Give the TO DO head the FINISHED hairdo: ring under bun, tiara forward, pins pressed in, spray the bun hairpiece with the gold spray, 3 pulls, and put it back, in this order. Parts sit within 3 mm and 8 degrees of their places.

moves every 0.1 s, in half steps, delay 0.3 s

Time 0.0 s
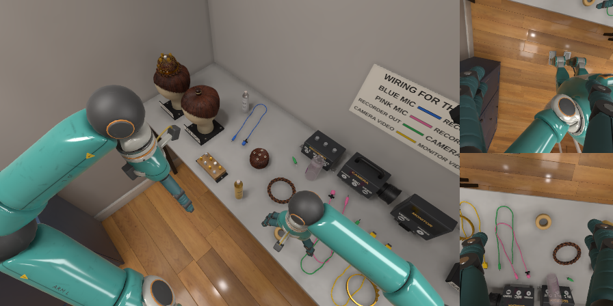C557 R532681293500600500423500564126t500425646i512574647m488574647e584635240 L458618306501600500578499437126t500575645i512426647m488426647e400596276

hold
R500492500e498502501 L499494498
R500476500502500499500e495504503 L498478497502500499500e495484503
R499458498e490494500 L497460495e491468504
R499446498502500499500e485480496 L494448494502500499500e491456504
R499436498502500499500e481468493 L496440493502500499500e494448499
R499442498502500499500e479466490 L498444497502500499500e496450498
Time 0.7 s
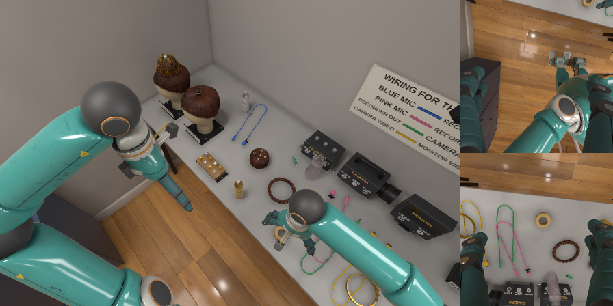C557 R532676293500600501423500564126t500425646i512574647m488574647e583634240 L457613305501600501578500437126t500575645i512426647m488426647e399593277

R500454500e479466487 L499454498e496450493
R500464500e478470486 L500462500e495448489
R500468500e474474484 L502466503e498444482
R500478500498500501500e470482481 L506476506497500499500e503444479
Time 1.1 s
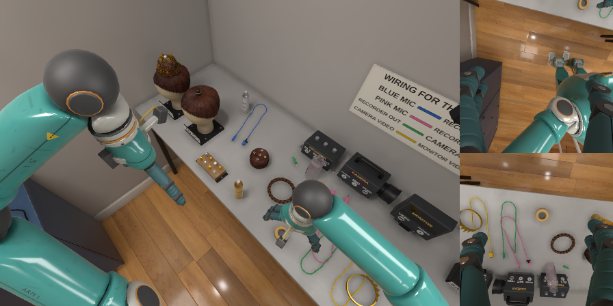C557 R532663293501600502423499564126t500425646i512574647m488574647e579627238 L456601304502600502578500437126t500575645i512426647m488426647e398582276

R504500502497500502500e474500486 L510492510497500502500e508458487
R502512503497500502500e485514496 L510504510497500502500e510482500
R502512503 L506508508
hold
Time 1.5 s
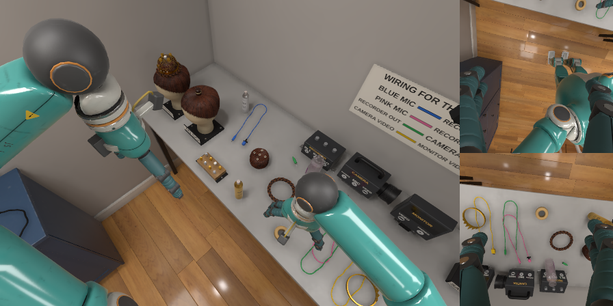C557 R532658293500600501423500564126t500425646i512574647m488574647e573623234 L457595305501600501578500437126t500575645i512426647m488426647e398570272

hold
R498494497
E510500
E535501
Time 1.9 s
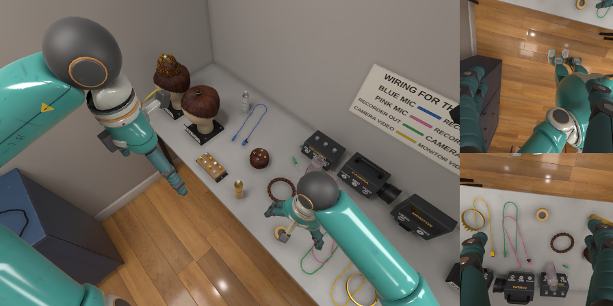C557 R533660294500600500423500564126t500425646i512574647m488574647e573625235 L458596306501600500578499437126t500575645i512426647m488426647e399570273

E569501
E599502
E616502
E614502
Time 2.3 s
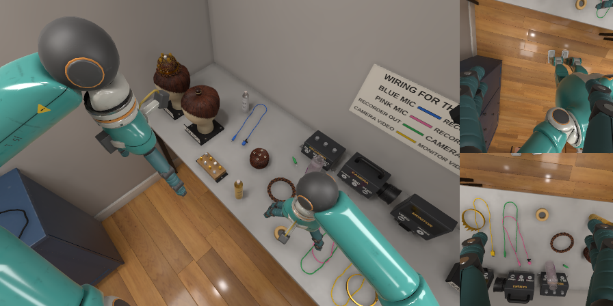C557 R533660293500600500423500564126t500425646i512574647m488574647e573625234 L458596306501600500578499437126t500575645i512426647m488426647e399570273

E594502
E559501
hold
hold
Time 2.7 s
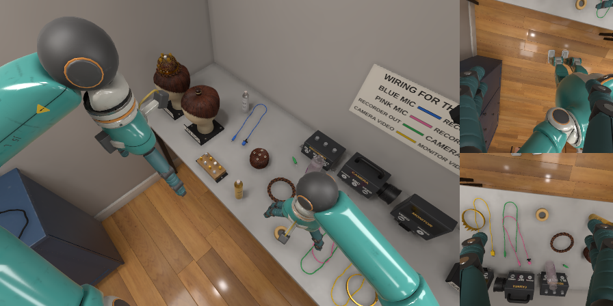C557 R532660293500600500423500564126t500425646i512574647m488574647e573625234 L458596306501600500578499437126t500575645i512426647m488426647e399570273

hold
hold
hold
hold
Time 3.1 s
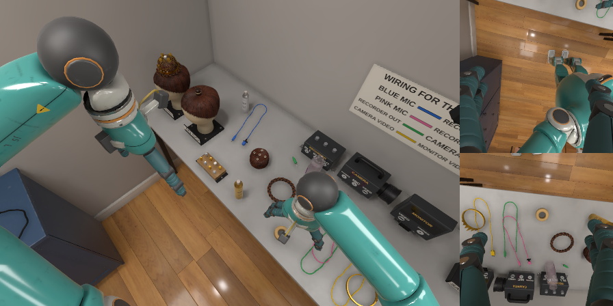C557 R533660293500600500423500564126t500425646i512574647m488574647e573625234 L458596306501600500578499437126t500575645i512426647m488426647e399570273

hold
L498500502
L495502506500498500500
L489506511500494498500
L482512518500490496500e482512502
L478518524501488494500e476516502
L473522528501486494500e473520505
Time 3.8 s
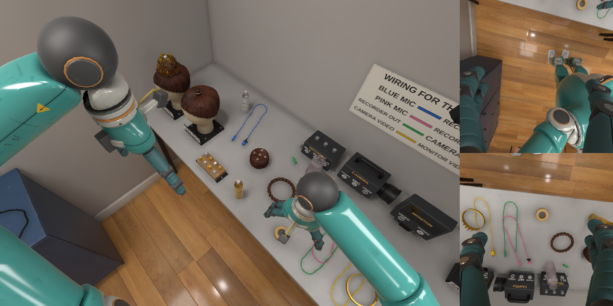C557 R533660293500600500423500564126t500425646i512574647m488574647e573625234 L456597307501600500579499439126t500575645i512426647m488426647e398571273

L471528533501484492500e469526509
L468534537499484492500e467530511
L468542539499484492500e466534515
L472550541497482492500e468540517
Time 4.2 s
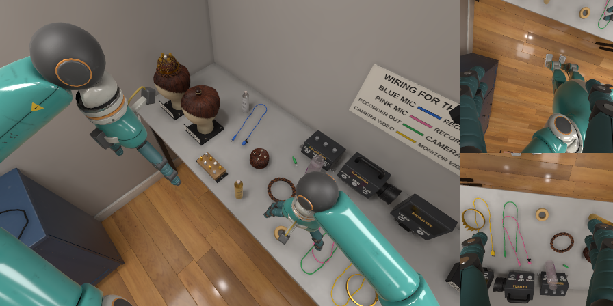C557 R533660293500600500423500564126t500425646i512574647m488574647e573625234 L451602313506600500585495447126t500575645i512426647m488426647e392576275

L476560542497482492500e470544521
L482568542495484493500
L490572539495488493500
L500582536494490495500e483552534
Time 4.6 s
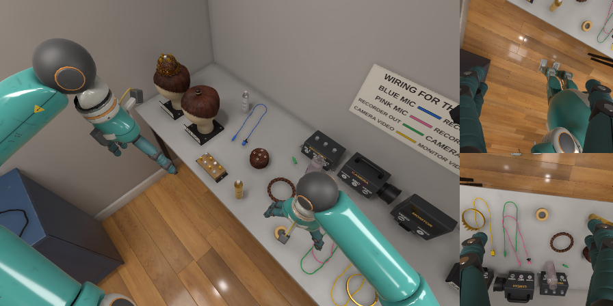C557 R532660293500600500423500564126t500425646i512574647m488574647e573625235 L445613322512599499590488459126t500575645i512426647m488426647e385584279

L513586531494492495500e490556541
L524588526494494497500e498554544
L536590522494498499500e506552545
L547588515494500499500
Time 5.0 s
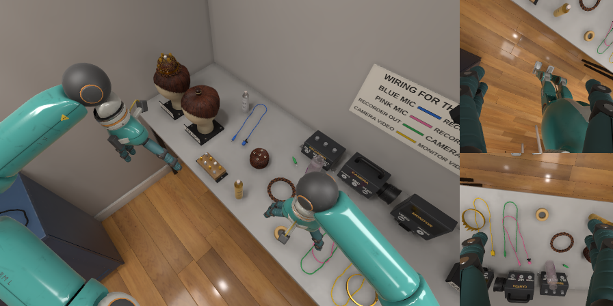C557 R532660293500600500423500564126t500425646i512574647m488574647e573625234 L445630330517598496593483467126t500575645i512426647m488426647e381595286

L556588505494504501500e523544549
L560582498498508502500e526536543
L569578491500510504500e538528546
L570576485499512506500e544528546
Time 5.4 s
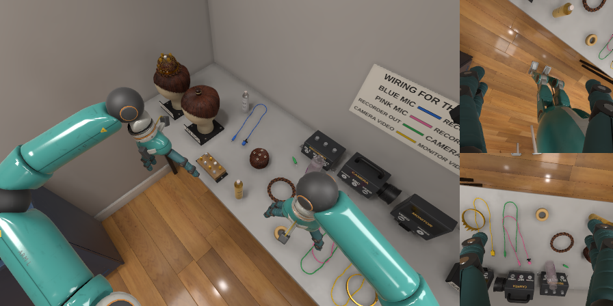C557 R532660293500600500423500564126t500425646i512574647m488574647e573625234 L454649333517598490593481468126t500575645i512426647m488426647e384606296

L568564481504514504500e544520540
L563558476504514504500e545510535
L559548474505514507500e547502531
L553544473505514507500e551500529
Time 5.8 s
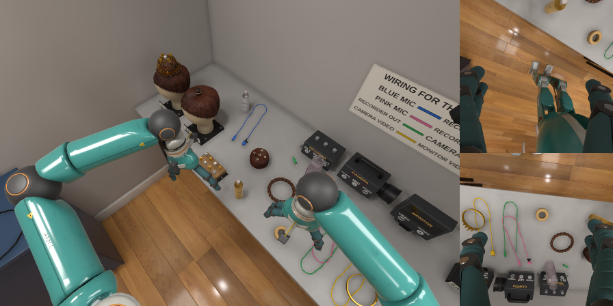C557 R533660293500600500423500564126t500425646i512574647m488574647e573625235 L469665330512599490590485459126t500575645i512426647m488426647e393612306

L547538474507514507500e544494522
L539536476507514507500e544496520
L534526477508514505500e539492516
L528522479508512505500e535488511
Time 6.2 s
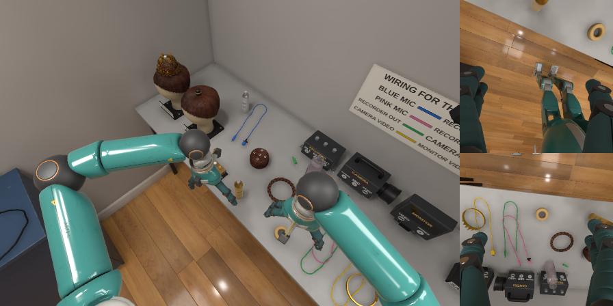C557 R533660293500600500423500564126t500425646i512574647m488574647e573625234 L480675324506600493586491449126t500575645i512426647m488426647e404612312

L522520482506510505500e531488509
L517512488506508503500e523492506
L511514491504506502500e518496506
L507508493502504502500e512496503
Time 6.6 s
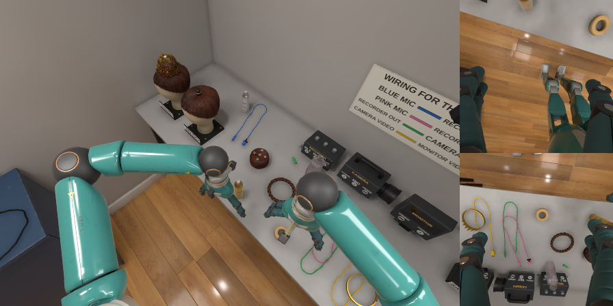C557 R532659293500600500423500564126t500425646i512574647m488574647e573624234 L486679320502600498581497441126t500575645i512426647m488426647e412610315

hold
hold
L500500500502500500500
hold
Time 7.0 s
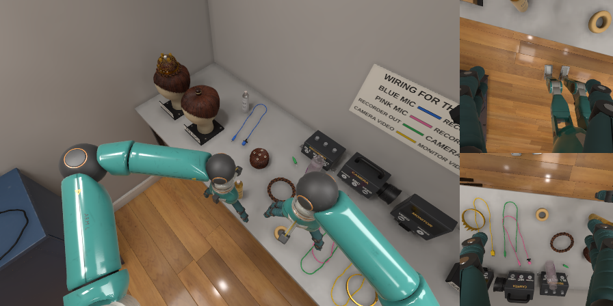C557 R533659293500600500423500564126t500425646i512574647m488574647e573625234 L488681318500600500579500439126t500575645i512426647m488426647e414609316

hold
R502490480e515488489 L500500500t500495500i500505500m500505500
R504480458e533472475 L504502498t500488500i500512500m500512500
R508468436e546450460 L525506494t500488500i500512500m500512500
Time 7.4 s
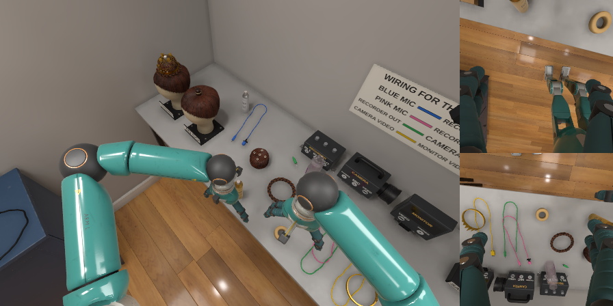C557 R533660293500600500423500564126t500425646i512574647m488574647e573625234 L488681318500600500579500439126t500575645i512426647m488426647e415609316

R510462423e549432447 L551510491t500490500i500511500m500511500
R512458417e548420438 L580516488t500493500i500511500m500511500
R510460419e538420435 L598520485498500500500t500494500i500511500m500511500
R508470435e527448450 L604526482t500495500i500509500m500509500
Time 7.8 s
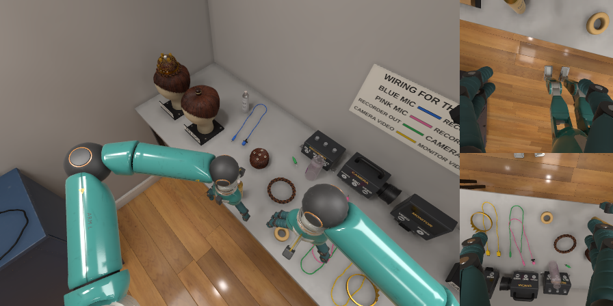C557 R534654281500600501423500564126t500425646i512574647m488574647e582615226 L493683317500600500579500439107t500563646i512439647m488439647e420610317

R504476454498500500500e517472468 L604524484t500494500i500504500m500504500
R502490476 L602536484t500493500i500503500m500503500
L598546485t500498500i500505500m500505500
L586560486i500501500m500501500
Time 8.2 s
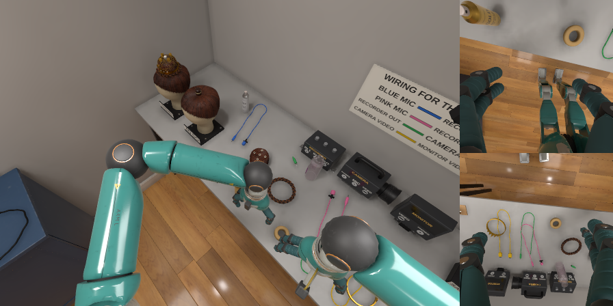C557 R536647267500600500423500564126t500425646i512574647m488574647e588603215 L515688314499600499579500438089t500556646i512449647m488449647e442614320

R500500500 L572576487t500501500i500501500m500501500
L551590491t500489500i500507500m500507500
L535594495500500498500t500497500i500499500m500499500
L518580498
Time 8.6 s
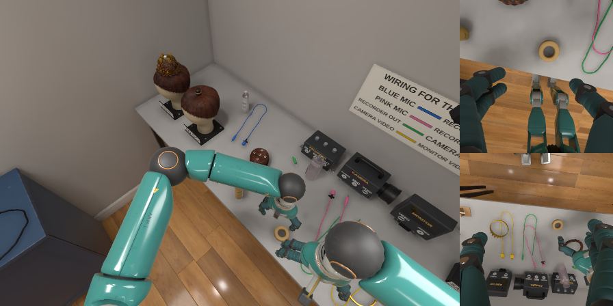C557 R536646266500600500423500564126t500425646i512574647m488574647e589603215 L534700311499600499579500438085t500553646i512452647m488452647e462623318

L506558499e515528493
L500530500
L500510500
hold
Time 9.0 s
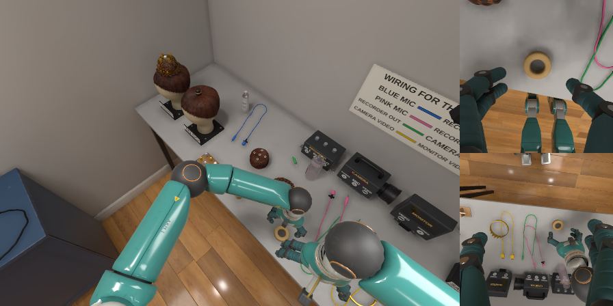C557 R536646266500600500423500564126t500425646i512574647m488574647e589603215 L538717310500600499579500438081t500550646i512452647m488452647e468633316

hold
L500522496
L501544494
L499556494
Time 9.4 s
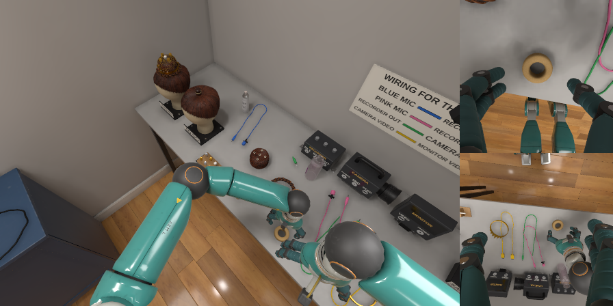C557 R536646266500600500423500564126t500425646i512574647m488574647e589603215 L538719310500600500579500438082t500550646i512451647m488451647e469633316

L500554496
L500552498
L498544500
L498526500
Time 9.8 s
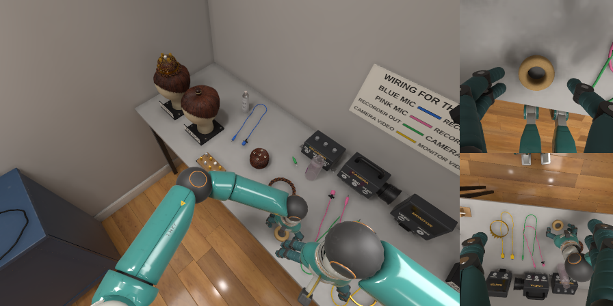C557 R536646266500600500423500564126t500425646i512574647m488574647e589603215 L538729309500600500579500438082t500550646i512451647m488451647e470640315

hold
hold
hold
Lt500492500i500508500m500508500
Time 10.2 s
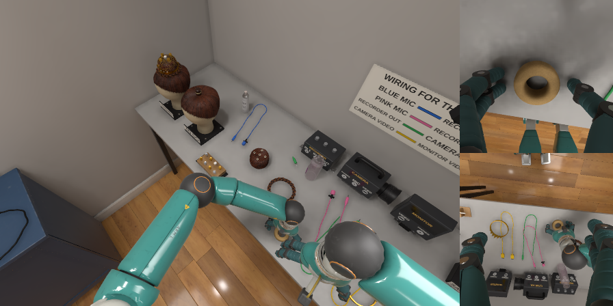C557 R536646266500600500423500564126t500425646i512574647m488574647e589603215 L538735309500600500579500438082t500550646i512451647m488451647e471643314

Lt500489500i500512500m500511500
Lt500490499m500512500
Lt500493499i500512500m500512500
Lt500492500i500511500m500511500
Lt500498500i500502500m500502500
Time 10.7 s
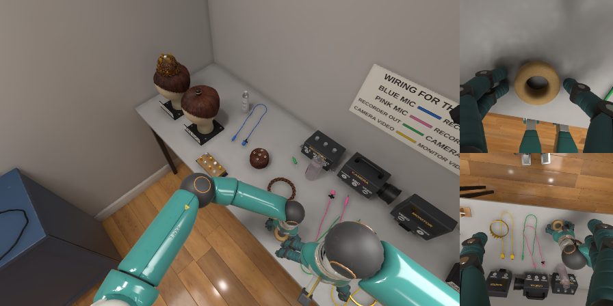C557 R536646266500600500423500564126t500425646i512574647m488574647e589603215 L538735309500600500579500438065t500541646i512459647m488459647e471643314

Lt500494499i500504499m500504499
Lt500491498i500507499m500506499
R504504498500496500500 L502488500m500507499
R509510493500486500500 L502466500t500491499i500508499m500508499
R515518487500476500500 L500440500i500508499
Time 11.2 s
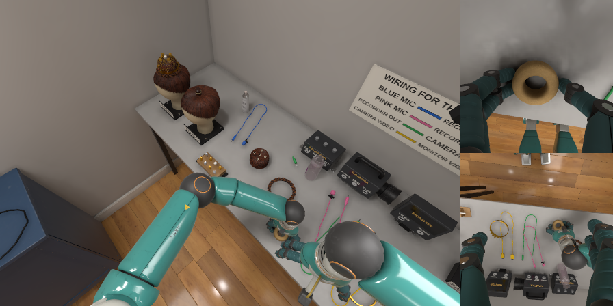C557 R536646266500600500423500564126t500425646i512574647m488574647e589603215 L538735309500600500579500438052t500535645i512466646m488466646e471643314

R520526484500468500500 L498420500
R522532482500462500500 L496406502
R524532480500460500500 L491398507
R524532480500462500500 L478396516
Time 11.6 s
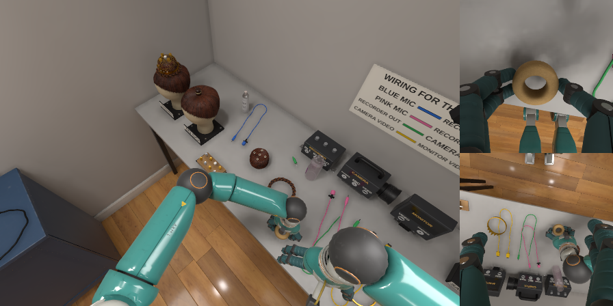C557 R539650264500600500414500551126t500425646i512574647m488574647e592606213 L538724309500600500579500438051t500535645i512467646m488467646e469636316

R524532480500462500500 L463400525e453436511
R522532480498462500500 L446414535
R522532480498460500500 L431430546
R524534480500462500500 L421448553
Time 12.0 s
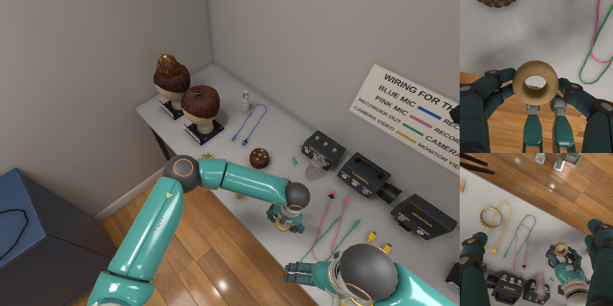C557 R544657259500600500403500524126t500425646i512574647m488574647e597613208 L534702312501600500579499438051t500535645i512467646m488467646e461623318

R524532480500462500500 L416462558
R520526484500466500500 L414472560
R515520487500474500500 L412476560
R511512493500484500500 L421480553
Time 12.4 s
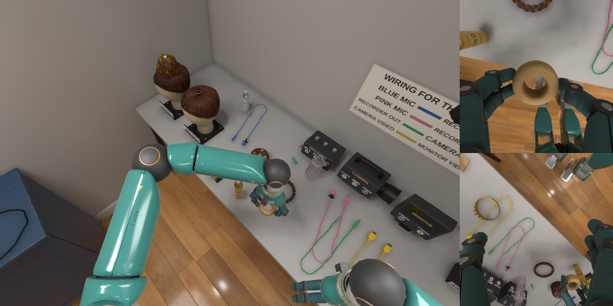C557 R549664255500600500400500495126t500425646i512574647m488574647e601618203 L518690323501600500579499439051t500535645i512467646m488467646e444616321

R504506496 L440484540
L463490525e470488495
Re500494502 L485496511
hold
